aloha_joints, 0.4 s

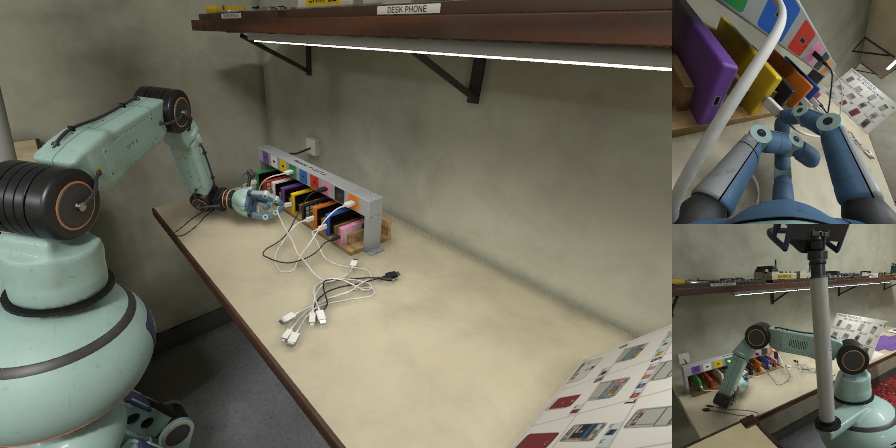R joints -44 68 83 92 -95 60, 519 193 52, 63 -77 -3, -77 -63 11, 10, tips 0 29 103, 5 0 142, -5 0 142. Torso joints 287. Base. Camera 1 -731 536, 55 69 -46, 79 -62 1
[-0.760, 1.182, 1.451, 1.611, -1.654, 1.046, 0.07, 0.000, 0.029, 0.103, 0.005, 0.000, 0.142, -0.005, 0.000, 0.142, 0.287, 0.000, 0.000, 0.000]

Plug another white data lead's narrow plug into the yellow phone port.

[-0.744, 1.199, 1.409, 1.594, -1.645, 1.020, 0.08, 0.000, 0.030, 0.103, -0.006, -0.003, 0.135, 0.006, -0.003, 0.135, 0.287, 0.000, 0.000, 0.000]
